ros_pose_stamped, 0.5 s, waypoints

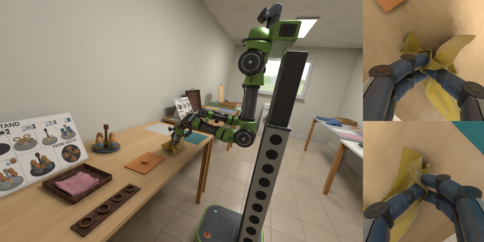R 500 -57 907, 26 0 -96, -72 -67 -20, 0, tips 0 -6 145, 12 5 147, -12 4 146. L 498 151 907, 27 -1 -96, 76 -62 22, 0, tips 0 10 145, 12 -1 145, -12 -1 147. Base. Camera 26 1184 1381, 37 -89 -26, -91 -41 11
right_pose: {position: {x: 0.5000, y: -0.0568, z: 0.9065}, orientation: {x: -0.904, y: 0.405, z: -0.122, w: 0.055}}
right_gripper: {position: 0.0000}
right_thumb: {thumb_x: 0.0000, thumb_y: -0.0059, thumb_z: 0.1455}
right_index: {index_x: 0.0115, index_y: 0.0054, index_z: 0.1466}
right_middle: {middle_x: -0.0115, middle_y: 0.0040, middle_z: 0.1459}
left_pose: {position: {x: 0.4980, y: 0.1511, z: 0.9066}, orientation: {x: 0.891, y: 0.433, z: 0.120, w: 0.065}}
left_gripper: {position: 0.0000}
left_thumb: {thumb_x: 0.0000, thumb_y: 0.0098, thumb_z: 0.1450}
left_index: {index_x: 0.0115, index_y: -0.0007, index_z: 0.1454}
left_middle: {middle_x: -0.0115, middle_y: -0.0012, middle_z: 0.1468}
base: {forward: 0.0000, left: 0.0000, turn_left: 0.000}

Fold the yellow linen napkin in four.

right_pose: {position: {x: 0.4704, y: -0.0564, z: 0.8800}, orientation: {x: -0.906, y: 0.381, z: -0.170, w: 0.072}}
right_thumb: {thumb_x: 0.0000, thumb_y: 0.0188, thumb_z: 0.1307}
right_index: {index_x: 0.0115, index_y: -0.0142, index_z: 0.1362}
right_middle: {middle_x: -0.0115, middle_y: -0.0134, middle_z: 0.1366}
left_pose: {position: {x: 0.4684, y: 0.1524, z: 0.8798}, orientation: {x: 0.891, y: 0.415, z: 0.167, w: 0.083}}
left_thumb: {thumb_x: 0.0000, thumb_y: -0.0140, thumb_z: 0.1321}
left_index: {index_x: 0.0115, index_y: 0.0147, index_z: 0.1368}
left_middle: {middle_x: -0.0115, middle_y: 0.0187, middle_z: 0.1362}
base: {forward: -0.0002, left: -0.0005, turn_left: 0.000}
